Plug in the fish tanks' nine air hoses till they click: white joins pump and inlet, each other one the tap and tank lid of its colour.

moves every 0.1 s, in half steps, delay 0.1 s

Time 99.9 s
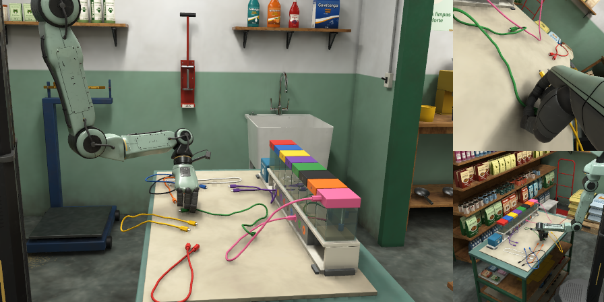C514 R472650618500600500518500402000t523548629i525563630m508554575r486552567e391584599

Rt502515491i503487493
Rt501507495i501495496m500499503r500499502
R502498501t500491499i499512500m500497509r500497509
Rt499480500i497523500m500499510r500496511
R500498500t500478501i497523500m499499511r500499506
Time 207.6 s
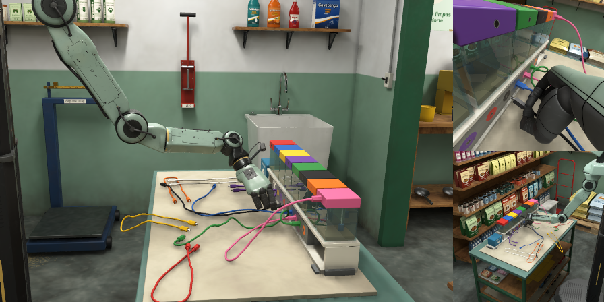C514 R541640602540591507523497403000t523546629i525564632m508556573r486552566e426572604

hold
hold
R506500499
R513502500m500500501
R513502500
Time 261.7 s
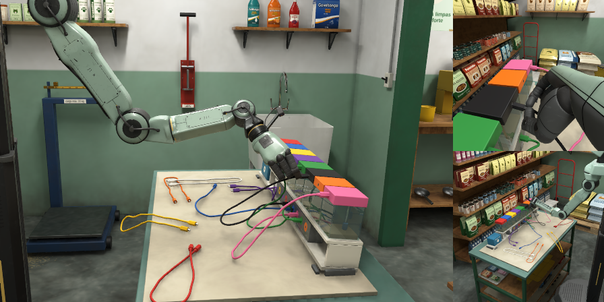C514 R554602567558582499507493400000t520546630i525565632m509554576r487551568e431570593

R500506503
R502504504
R505502504
R507500503503498500500
R510498503517498501500
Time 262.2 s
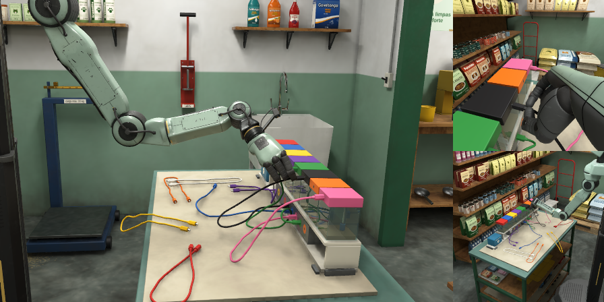C514 R551603566557582499508494400000t520546630i525565632m509554576r487551568e428572593

R514498501533498503500
R516496500540498504500
R516496500540498504500
R516498500540498504500
R516496500540500504500
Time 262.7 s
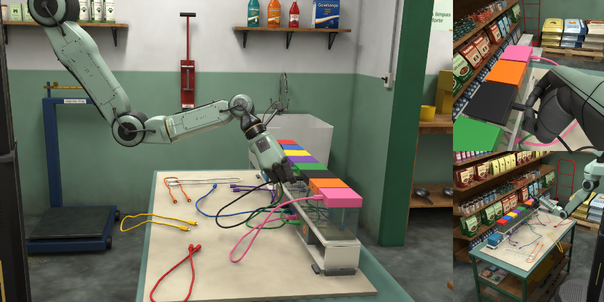C514 R551603567554580525507525403000t520546630i525565632m509554576r487551568e430571588

R516496500542500505500
R516496500536498503500
R516496503507498501500
R515496507477498497500
R514496511461500494500
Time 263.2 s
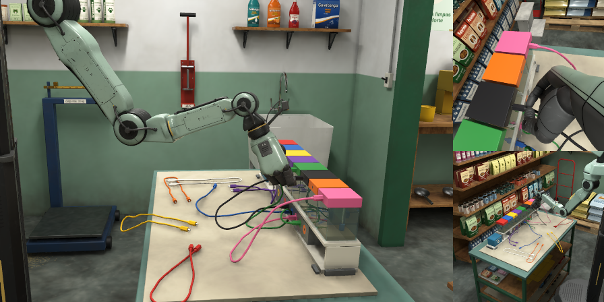C514 R551603566552575542506545411000t520546630i525565632m509554576r487551568e433568582

R516498512459500493500
R517498511459498493500
R517500511458498495500
R517502511458500495500
R515502510461500494500
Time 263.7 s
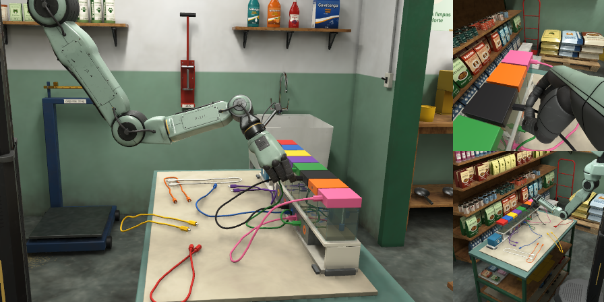C514 R550602566555583511508508401000t520547630i525565633m509554576r487551568e429571589

R511504509475498496500
R508504506
R507504503498500499500
hold
hold
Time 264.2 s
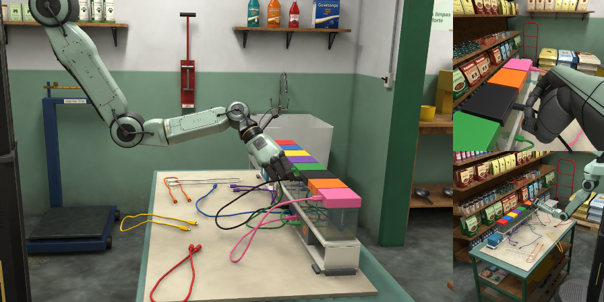C514 R550603566557582499508493401000t520547630i524565633m509554576r487551568e426573592

hold
hold
R503502502
R499502502
R497502500
R506498502
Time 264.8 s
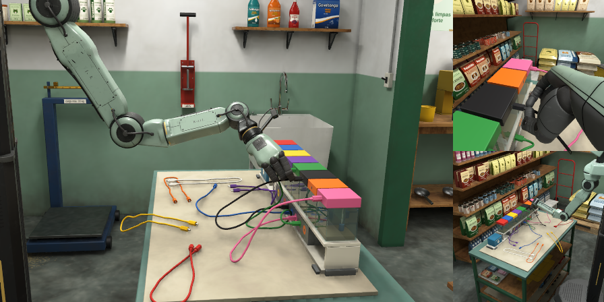C514 R550604566557582499508493401000t520547630i525565633m509554576r487551568e426573592

R535492508
R560486515
R541490513
R503502505
R486506502
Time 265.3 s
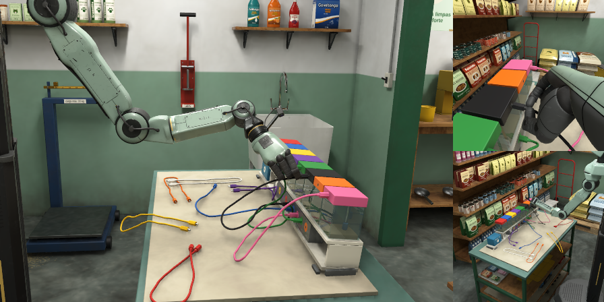C514 R554602566557582498507493401000t519547630i525565633m509554576r487551568e431570593

R489500501
hold
R512496504
hold
hold
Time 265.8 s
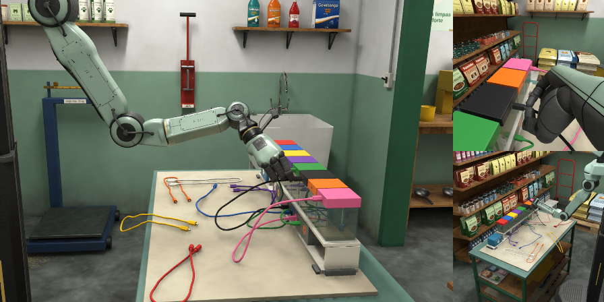C514 R550603566557582499507493401000t519547630i524565633m509554576r487551568e427573592

hold
hold
hold
hold
hold
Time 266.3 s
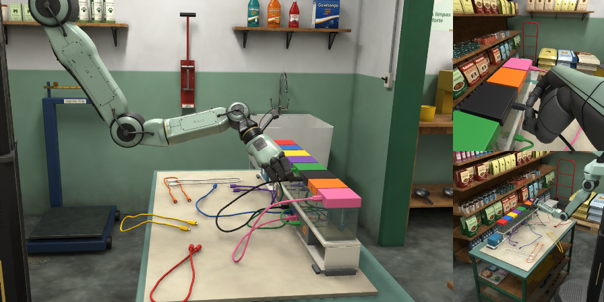C514 R550604566557582499507493401000t519547630i525565633m509554576r487551568e427573592

hold
hold
hold
hold
hold
R506496505
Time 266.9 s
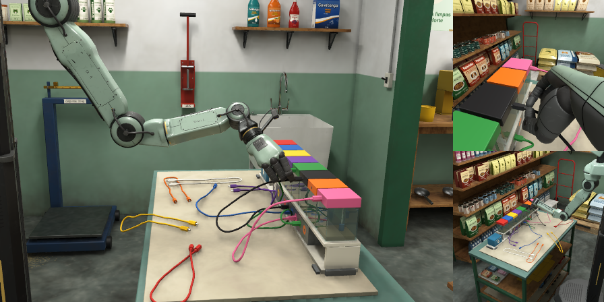C514 R550604566557582499507493401000t519547630i525565633m509554576r487551568e427573592

R502496504
hold
R500496503
hold
hold
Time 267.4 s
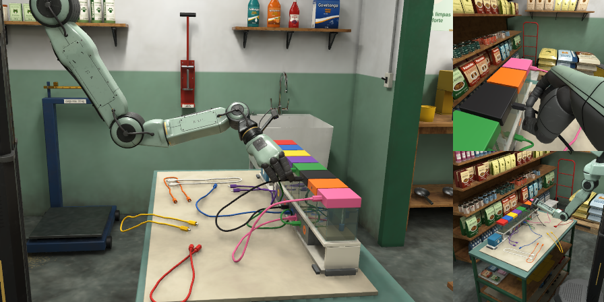C514 R550604566557582499508493401000t519547630i525565633m509554576r487551568e426573592

hold
R502498501
R503500500
hold
hold
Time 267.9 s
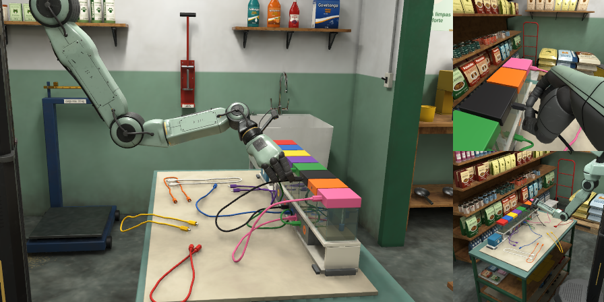C514 R550604566557582499508493401000t519547630i525565633m509554576r487551568e426573592

hold
hold
hold
R506494505
R533490513
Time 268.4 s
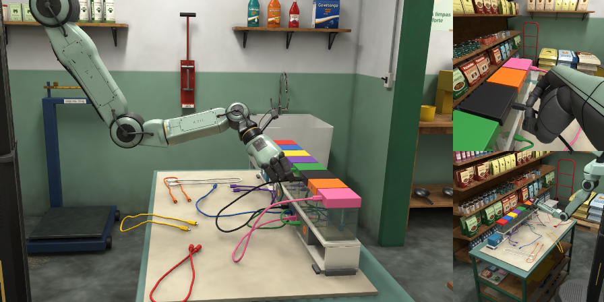C514 R550604566557582499508493401000t519547630i525565633m509554576r487551568e426573592

R558486521
R540488514
R502502504
R483508499
R487502500
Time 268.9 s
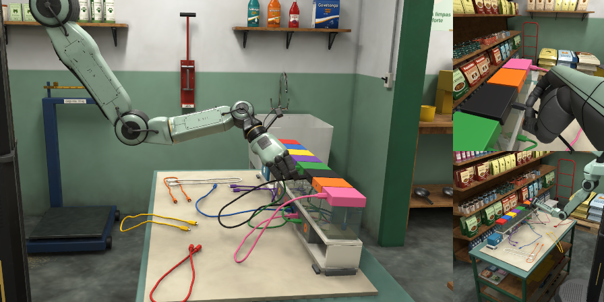C514 R552603566557582498507493400000t519547630i525565633m509554576r487551568e430571593

hold
R512496504
hold
hold
hold
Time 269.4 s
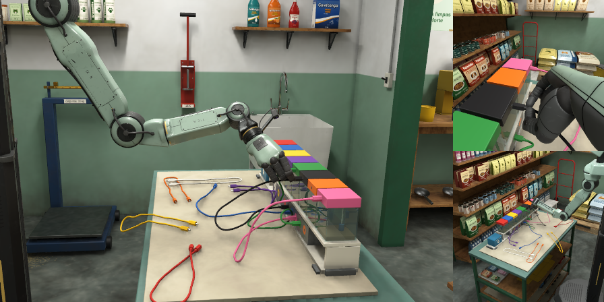C514 R550603566557582499507493401000t519547630i525565633m509554576r487551568e427573592

hold
hold
hold
hold
hold
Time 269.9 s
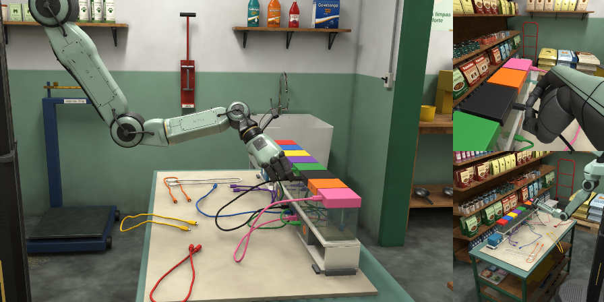C514 R550603566557582499507493401000t519547630i525565633m509554576r487551568e427573592

hold
hold
hold
hold
hold
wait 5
